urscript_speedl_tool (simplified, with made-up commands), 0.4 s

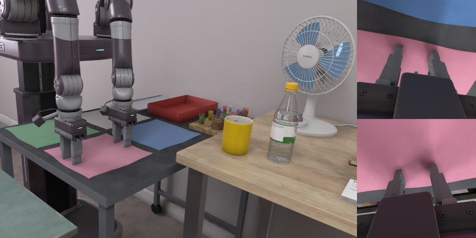R -297 407 847, 0 100 0, 77 0 -63, 43. L -171 407 1000, 0 100 0, 77 0 -64, 44. Base. Camera 421, 2 30 95, 100 -7 0

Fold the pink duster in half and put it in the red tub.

right: speedl(in_tool([-0.001, 0.001, 0.002, 0.00, 0.00, 0.00]), a=5)
right: rq_move(149)
left: speedl(in_tool([0.000, 0.000, 0.001, 0.00, -0.01, 0.00]), a=5)
left: rq_move(149)
set_base([0.000, 0.000, 0.000])
